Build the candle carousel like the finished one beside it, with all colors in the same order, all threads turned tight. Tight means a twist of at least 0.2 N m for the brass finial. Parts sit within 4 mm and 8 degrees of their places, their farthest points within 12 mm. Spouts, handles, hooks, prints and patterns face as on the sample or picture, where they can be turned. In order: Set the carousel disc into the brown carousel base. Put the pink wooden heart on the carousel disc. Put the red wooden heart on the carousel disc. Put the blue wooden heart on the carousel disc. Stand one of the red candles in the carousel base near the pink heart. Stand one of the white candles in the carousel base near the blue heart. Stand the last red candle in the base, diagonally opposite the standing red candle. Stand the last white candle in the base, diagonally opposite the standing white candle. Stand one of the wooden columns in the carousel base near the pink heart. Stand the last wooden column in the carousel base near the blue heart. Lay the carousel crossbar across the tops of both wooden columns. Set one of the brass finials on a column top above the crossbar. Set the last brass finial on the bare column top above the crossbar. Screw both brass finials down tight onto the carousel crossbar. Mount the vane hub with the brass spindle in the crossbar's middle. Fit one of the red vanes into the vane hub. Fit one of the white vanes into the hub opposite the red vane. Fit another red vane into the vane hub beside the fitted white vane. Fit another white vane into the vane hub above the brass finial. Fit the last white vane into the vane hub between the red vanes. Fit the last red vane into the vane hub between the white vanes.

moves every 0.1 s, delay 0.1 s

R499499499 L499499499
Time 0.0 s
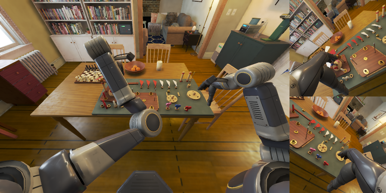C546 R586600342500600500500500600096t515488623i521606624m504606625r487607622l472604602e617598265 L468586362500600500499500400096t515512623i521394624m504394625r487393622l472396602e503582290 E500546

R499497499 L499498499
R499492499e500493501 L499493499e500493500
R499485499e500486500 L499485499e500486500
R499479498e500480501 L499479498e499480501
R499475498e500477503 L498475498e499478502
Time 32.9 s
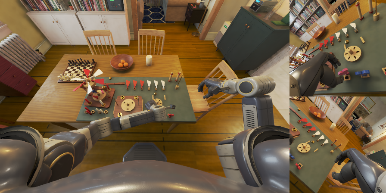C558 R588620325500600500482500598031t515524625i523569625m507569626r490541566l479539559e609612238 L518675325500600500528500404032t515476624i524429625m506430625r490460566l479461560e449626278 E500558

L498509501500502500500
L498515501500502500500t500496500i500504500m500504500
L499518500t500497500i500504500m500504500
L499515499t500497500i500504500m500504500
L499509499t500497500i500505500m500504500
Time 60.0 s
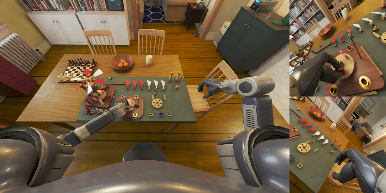C558 R588620325500600500482500598031t515524625i523569625m507569626r490541566l479539559e610612238 L468676331505600503516502401002t516463624i525448626m508445625r490457556l478458551e407621254 E500558

hold
L499499499t504476490i495515494m498511495
L499500499t501491497i498505498m499504498
Lt500501500i499499500m500499500
Lt500501500i500497500m500498500
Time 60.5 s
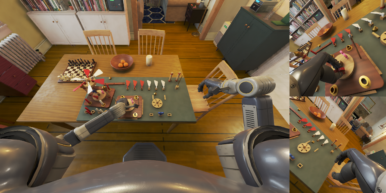C558 R588620325500600500482500598031t515524625i523569625m507569626r490541566l479539559e610612238 L468676331505600503516502401003t516464624i527448626m508445625r490457556l478458551e407620254 E500558

L500498499t500502500i500496500m500497500
L499496499t500503500i500495500m500496500
L499491500t500506500i499490500m500494500r500502504l500501501
L499487500t500503500i499493499m499496500r500501503l500502505
L500483499i498496499r500502506l500501504
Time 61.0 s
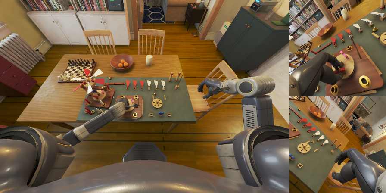C558 R588620325500600500482500598031t515524625i523569625m507569626r490541566l479539559e610612238 L468674331505600502516502401014t516469624i526441626m508439626r490458557l478459552e407620254 E500558

L500483499t500499500r500500504
L500489499i499500500r500500504l501500502
Lr500500502
Lr500500502l500500502
Lr500500502l500500502
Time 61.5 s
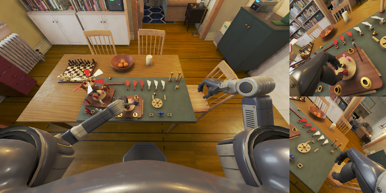C558 R588620325500600500482500598031t515524625i523569625m507569626r490541566l479539559e610612238 L468668331505600502516502401018t516470624i524437625m507437626r490459564l478460557e406620255 E500558

R500498499t500499500i500501500m499501500 L499499499t499500500
R500493499 L499493499500501500500r500501501
R499488499 L500485499500503501500r500501501
R499487499 L500475499500504501500l500501501
R499489499 L499466499500504500500
R500493499 L499457499500504500500e494491514
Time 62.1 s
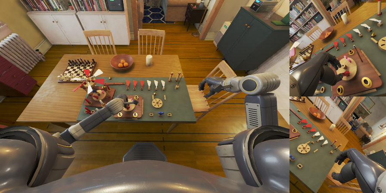C558 R588616325500600500482500598032t515523625i523570625m506570626r490541566l479539559e612610240 L468662331505600502512502401018t515470624i524437625m507437626r490460566l478460559e405618256 E500558

L500452499500504501500l501500500e495489520
L500450499500504501500e496488523
L498450499500504501500e496486524
L492451498500504501500e493484521
L484453498499505501500e488482514
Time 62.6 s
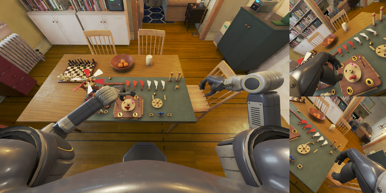C558 R588615325500600500482500598032t515523625i523570625m506570626r490541566l479539559e612609240 L468637331503600502504502400018t515470624i524437625m507437626r490460566l479461559e402613266 E500558

R499499498 L473460496499505500500e483482500
L464467495500504500500e479484486
L458474494500504501500e479487475
L454478494500504501500e482489469
L453481495500504501500e484491467
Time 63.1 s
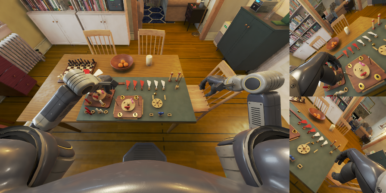C558 R588615325500600500482500598032t515523625i523570625m506570626r490541566l479539559e613609240 L453616329502600501496501400018t515470624i524437625m507437626r490460566l479461559e393604263 E500558

L454481495500504501500e487491469
L456482494500504501500e490491473
L459483494499504500500e492492478
L465486495499504500500e494492484
L472488496500504501500
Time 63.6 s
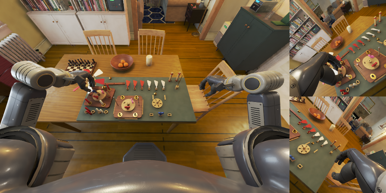C558 R588615325500600500482500598032t515523625i523570625m506570626r490541566l479539559e613609240 L428606326501600501488501401018t515470624i524437625m507437626r490460566l479461559e386599248 E500558

L480492497500504501500
L487494498500503501500
L494497499
L498499499
hold
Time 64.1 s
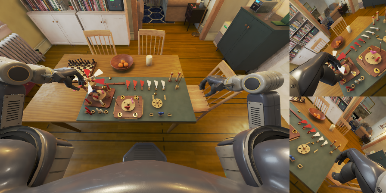C558 R588615325500600500482500598032t515523625i523570625m506570626r490541566l479539559e613609240 L418602325500600500482500402018t515470624i524437625m507437626r490460566l479461559e385597244 E500558

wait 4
R501500499
hold
hold
hold
R500501499 L500501499
R500508499e502506499 L500508499e499507500
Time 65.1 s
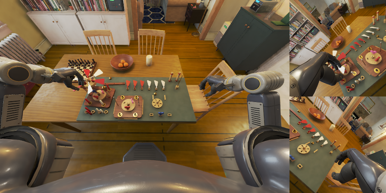C558 R588615325500600500482500598032t515523625i523570625m506570626r490541566l479539559e613609240 L418602325500600500482500402018t515470624i524437625m507437626r490460566l479461559e385597243 E500558

R501516499e502515499 L500516499e499516500
R501523499e499522499 L500522499e501522500
R500524499e497523498 L500524499e502524499
R500522499e499522499 L500522498e501522499
R500520499e500521500 L500521498e500521500
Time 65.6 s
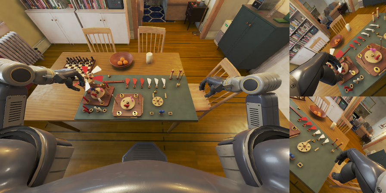C558 R588617325500600500482500598032t515523625i523570625m506570626r490541566l479539559e612609239 L418604325500600500482500402018t515470624i524437625m507437626r490460566l479461559e386597243 E500558

R500519499e501520501 L500519499e499519501
R500514499e504517503 L501514499e497516503
R500506499e504509503 L501506499e497508503
hold
hold
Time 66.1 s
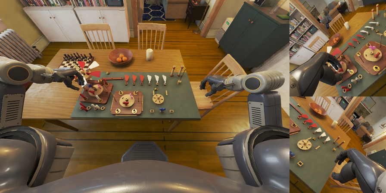C558 R588614325501600500482500598032t515523625i523570625m506570626r490541566l479539559e613609240 L418602325500600500482500402018t515470624i524437625m507437626r490460566l479461559e385596243 E500558

hold
hold
R492499498500501500500
R483500497500502500500
R473509496500503500500
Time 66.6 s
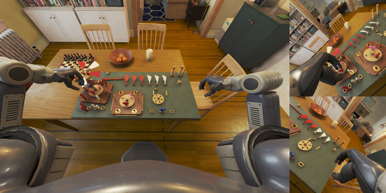C558 R586615325500600500483500599032t515523625i523570625m506570626r490541566l479539559e613609240 L418602325500600500482500402018t515470624i524437625m507437626r490460566l479461559e385596243 E500558

R465519496500503500500
R461526495500503500500e481519501
R459530495500503500500e478520498
R459532495500503501500e475521497
R459532495500503501500e474520497
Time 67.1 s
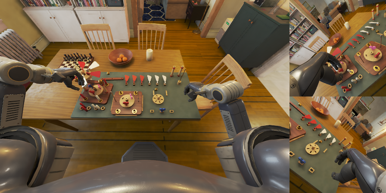C558 R566627323500600500489500599033t515523625i523570625m506570626r490541566l479539559e605617241 L418602325500600500482500402018t515470624i524437625m507437626r490460566l479461559e385597243 E500558

R459532495500503500500e475518497
R460532495500503500500e478514497 L500499499
R462533496500503500500
R466533496500503500500
R472530496501503500500
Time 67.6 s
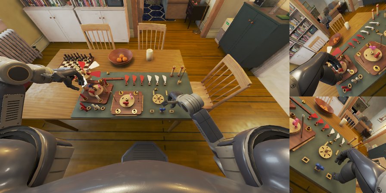C558 R544645321500600500494500600033t515523625i523570625m506570626r490541566l479539559e592626240 L418602325500600500482500402018t515470624i524437625m507437626r490460566l479461559e385596243 E500558

R480526497501503500500
R489520498500503500500
R495515498
R499508498500501500500
hold
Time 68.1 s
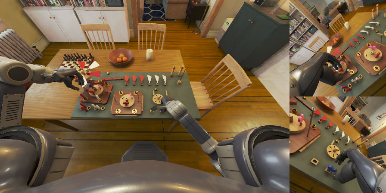C558 R536657320500600500499500600033t515523625i523570625m506570626r490541566l479539559e589627240 L418602325500600500482500402018t515470624i524437625m507437626r490460566l479461559e385596243 E500558

hold
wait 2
R501504501t500507500i500495500m500494500
R501509501500501501500
R501515500t500507499i500495500m500494499
R501518500t500506499i500495500m500494499
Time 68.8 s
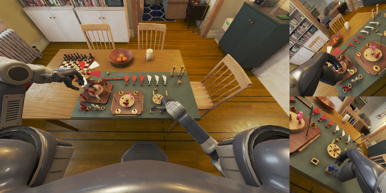C558 R536660321499600500500500600022t515529625i523566625m506565626r490541566l479539559e590627239 L418602325500600500482500402018t515470624i524437625m507437626r490460566l479461559e385596243 E500558

R500515500t500505500i500495500m500494500
R500509499i500494500e505498503
R501504499t500504500i500494500m500495500e504498504
Rt500505500i500494500m500495500e501499502
R500499499500500500500t500505500i500494500m500495500
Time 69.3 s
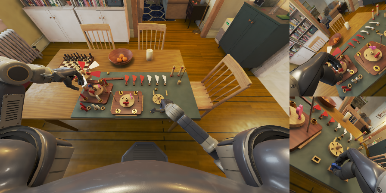C558 R536665321500600500500500600007t515535625i524558626m506557626r490541566l479539559e593626240 L418602325500600500482500402018t515470624i524437625m507437626r490460566l479461559e385596243 E500558

R500499499t500502499i500498499m500499499
Rt501509497i499496498m500497498r500500499l500500499
Rt502517494i498494497m500494496r500500497l500500497
Rt502520492i498491496m500491495
Rt502518493r500500497l501500497
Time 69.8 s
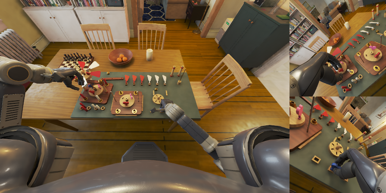C558 R536665321500600500500500600004t515537624i523556625m506556625r490540564l479539557e592626240 L418602325500600500482500402018t515470624i524437625m507437626r490460566l479461559e385596243 E500558

Rt502518493i498490497m499491496r500500497
Rl501501498
R501498499r500500497l500500498e502498503
R501495499e504497505
R501491499r500501497l500500498e502499505
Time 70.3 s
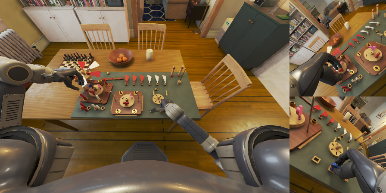C558 R536665321500600500500500600003t515538624i523555626m506555625r490540560l479540554e593626240 L418602325500600500482500402018t515470624i524437625m507437626r490460566l479461559e385596243 E500558

R501488499
R500487499
R500488499r500501498l500501499
R501492499
hold
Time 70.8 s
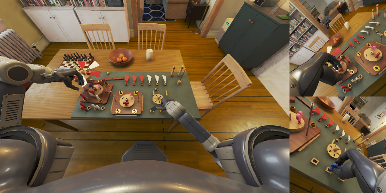C558 R536659321500600500500500600003t515538624i523555626m506555625r490542557l478541552e593626242 L418602325500600500482500402018t515470624i524437625m507437626r490460566l479461559e385596243 E500558

Rr500501499l500501499
hold
R500498500500499500500
R498491504500495500500
R495483510500491501500
R490480520500489501500
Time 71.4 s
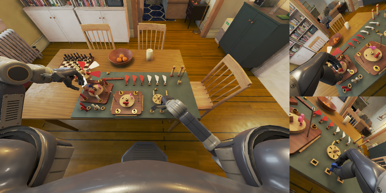C558 R535656323500600500495500600003t515538624i523555626m506555625r490543556l478542551e592626243 L418602325500600500482500402018t515470624i524437625m507437626r490460566l479461559e385596244 E500558

R485481529500488501500
R482483535500488501500e493496545
R481483539501489501500e506484555
R479482542502488501500e507476559
R477481545502488501500e503472558
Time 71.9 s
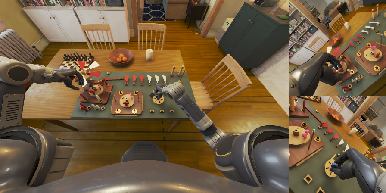C558 R526647340498600499473501596003t515538624i523555626m506555625r490543556l478542551e588625263 L418602325500600500482500402018t515470624i524437625m507437626r490460566l479461559e385596243 E500558

R472481544501487501500
R466482540501487502500
R459486532501487502500
R453490521501487501500
R449496507502487501500e474483527
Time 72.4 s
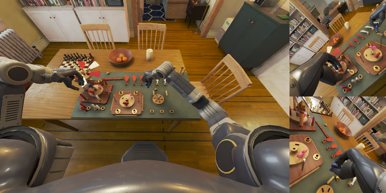C558 R507638360497600498450500587003t515538624i523555626m506555625r490543556l478542551e583610291 L418602325500600500482500402018t515470624i524437625m507437626r490460566l479461559e385596243 E500558

R448501494502487502500
R450506484501487502500
R452508478501487501500
R453510476501487501500
R455511476500487501500e476497506
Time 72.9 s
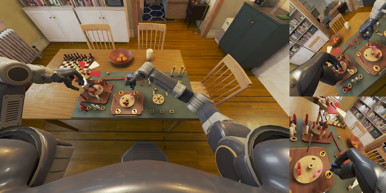C558 R479641355496600499430498571003t515538624i523555626m506555625r490543556l478542551e569606300 L418602325500600500482500402018t515470624i524437625m507437626r490460566l479461559e385596243 E500558

R461512478500487501500e479497505
R469514482501487502500e482499502
R480516488501488502500e487501500
R490515493500490501500
R497510497500493501500
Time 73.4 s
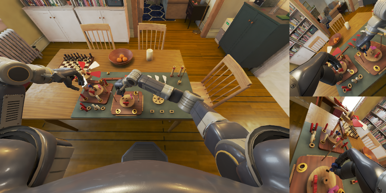C558 R461649346495600498415497553003t515538624i523555626m506555625r490543556l478542551e558605302 L419602325500600500482500402018t515470624i524437625m507437626r490460566l479461559e385596243 E500558

R500504499
hold
hold
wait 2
R501499498500499500500
R502499498
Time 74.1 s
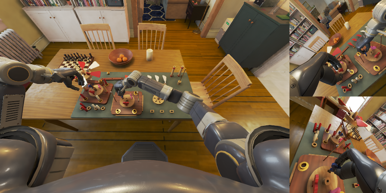C558 R461651345494600498413496549003t515538624i523555626m506555625r490543556l478542551e557606302 L418602325500600500482500402018t515470624i524437625m507437626r490460566l479461559e385596243 E500558

hold
hold
hold
R503502500498500506500
R506505501496500512500
R509506502496501514500
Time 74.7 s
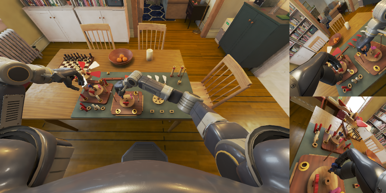C558 R461651345491600496412494548003t515538624i523555626m506555625r490543556l478542551e559607301 L419602325500600500482500402018t515470624i524437625m507437626r490460566l479461559e385596243 E500558

R509505501496501514500
R508505501496500514500
R507506501496500512500
R504506500498500508500
R502504500499501503500
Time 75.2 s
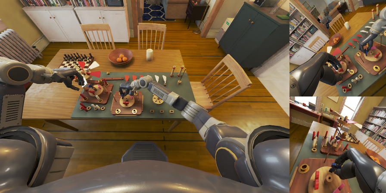C558 R464655346466594489417476550003t515538624i523555626m506555625r490543556l478542551e564615292 L418602325500600500482500402018t515470624i524437625m507437626r490460566l479461559e385596243 E500558

R503502501500504500500
R504500502500506499500
R503500501498505497500
R500500501496503493500
R496500501496502488500
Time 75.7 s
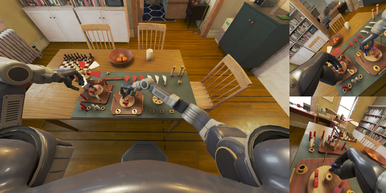C558 R465656347465593489420476556003t515538624i523555626m506555625r490543556l478542551e565617291 L418602325500600500482500402018t515470624i524437625m507437626r490460566l479461559e385596243 E500558

R493500501497501484500
R491501499501500483500e481477523
R491501496505499483500
R494502494508497488500
R496503493508495494500
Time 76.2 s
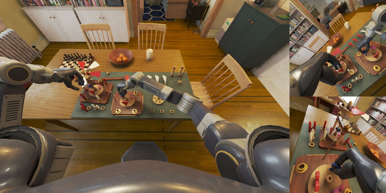C558 R462656347491599489418499557003t515538624i523555626m506555625r490543556l478542551e557606301 L418602325500600500482500402018t515470624i524437625m507437626r490460566l479461559e385596243 E500558

R499502495505496498500
hold
hold
hold
R499502498499497498500t502526488i497485493m499488494
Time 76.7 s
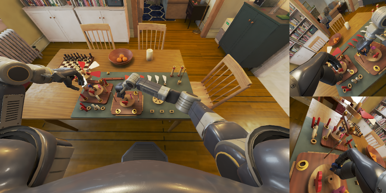C558 R461657346497600496415500553003t515538624i523555626m506555625r490543556l478542551e555606302 L418602325500600500482500402018t515470624i524437625m507437626r490460566l479461559e385596243 E500558

R498504498497494496500t503531485i497483492m499485493
R497506499496496495500t504531485
R498507500496498495500i497483492m500485492
R500508499
R501509498
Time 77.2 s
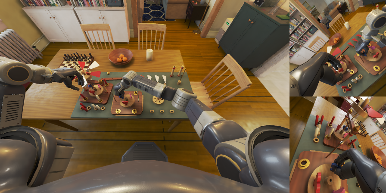C558 R459658347505600492413509548002t516537624i526554625m508554625r490543556l478542551e550602304 L418602325500600500482500402018t515470624i524437625m507437626r490460566l479461559e385596243 E500558

Rt502532484i494486493
hold
hold
hold
R504501496502500504500
